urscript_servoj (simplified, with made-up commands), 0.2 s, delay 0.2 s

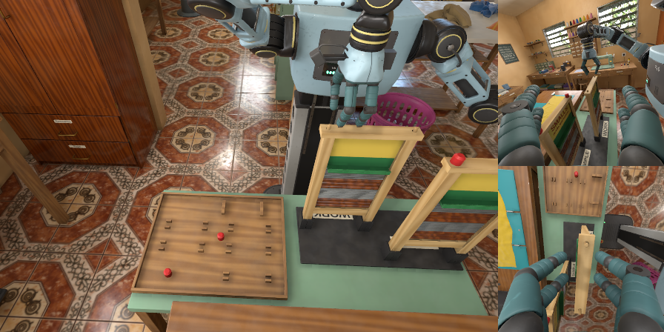R joints 132 29 -101 98 -53 95 62, 405 -74 1212, 2 0 -100, -100 -8 -2, 38, tips 18 -27 131, 19 27 131, -19 27 131, -19 -27 131. L joints 7 45 56 118 -45 96 -128, 315 324 1295, 35 -93 -7, -92 -33 -22, 112, tips 19 66 131, 19 -66 131, -19 -66 131, -19 66 131. Torso joints 730. Base. Camera 890 -250 1556, -69 -2 -73, -4 100 1
right: servoj([2.3111, 0.5072, -1.7622, 1.7038, -0.9284, 1.6609, 1.0821])
right: rq_move(168)
right: set_thumb([0.018, -0.027, 0.131])
right: set_index([0.019, 0.027, 0.131])
right: set_middle([-0.019, 0.027, 0.131])
right: set_ring([-0.019, -0.027, 0.131])
left: servoj([0.1306, 0.7887, 0.9698, 2.0582, -0.7785, 1.6675, -2.2357])
left: rq_move(0)
left: set_thumb([0.019, 0.066, 0.131])
left: set_index([0.019, -0.066, 0.131])
left: set_middle([-0.019, -0.066, 0.131])
left: set_ring([-0.019, 0.066, 0.131])
set_torso([0.730])
set_base([0.000, 0.000, 0.0000])

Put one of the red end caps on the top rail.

right: servoj([2.3341, 0.6909, -1.7567, 1.8547, -1.1157, 1.6646, 0.7592])
right: rq_move(169)
right: set_ring([-0.019, -0.028, 0.132])
set_base([0.000, 0.000, 0.0002])
